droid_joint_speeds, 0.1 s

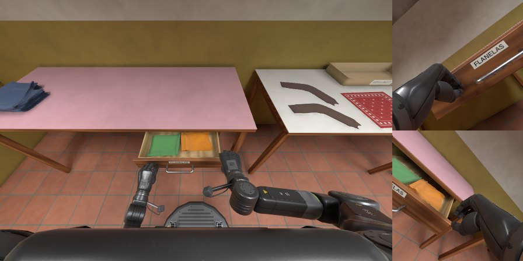R joints 24 44 -80 137 -29 -88 76, 318 -123 855, 39 -5 -92, 92 9 38, 15, tips 15 32 125, 21 61 125, 4 62 125, -12 62 122, -28 64 109. L joints -29 -2 7 94 151 -32 -152, 341 209 740, 82 -11 -57, -56 8 -82, 0, tips 14 -39 124, 22 -48 125, 4 -46 123, -12 -49 121, -28 -53 109. Torso joints 329. Base. Head 0 52. Camera 70 -1 1413, 61 0 -79, 0 -100 0

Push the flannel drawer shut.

[0.00, 0.00, 0.00, 0.00, 0.00, 0.00, 0.00, 0.84, 0.000, 0.000, 0.000, 0.000, 0.000, 0.000, 0.000, 0.000, 0.000, 0.000, 0.000, 0.000, 0.000, 0.000, 0.000, 0.22, 0.02, -0.01, -0.11, -0.07, 0.10, 0.07, 1.00, 0.000, 0.000, 0.000, 0.000, 0.000, 0.000, 0.000, 0.000, 0.000, 0.000, 0.000, 0.000, 0.000, 0.000, 0.000, 0.000, 0.000, 0.000, 0.00, 0.00, 0.00]
